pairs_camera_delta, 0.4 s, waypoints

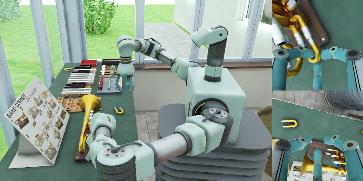R -52 -6 1224, 0 90 43, -22 42 -88, 31, tips 0 -24 147, 21 12 147, -20 12 147. L -172 267 1003, -23 62 75, 97 20 13, 16, tips 0 15 133, 15 -8 134, -14 -8 133. Base. Camera 735, 0 -90 -43

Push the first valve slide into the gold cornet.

R: position x=-1 y=+0 z=+1 rotation rx=-0.2 ry=+0.0 rz=+0.0 grip=+1 thumb thumb_x=+0 thumb_y=-1 thumb_z=+0 index index_x=+1 index_y=+0 index_z=+0 middle middle_x=+0 middle_y=+0 middle_z=+0 | L: position x=+2 y=-5 z=+8 rotation rx=+0.2 ry=+0.3 rz=+0.7 grip=-15 thumb thumb_x=+0 thumb_y=-9 thumb_z=-5 index index_x=-1 index_y=+0 index_z=-1 middle middle_x=+19 middle_y=+2 middle_z=-9 | base forward=+0 left=+0 turn_left=+0.0
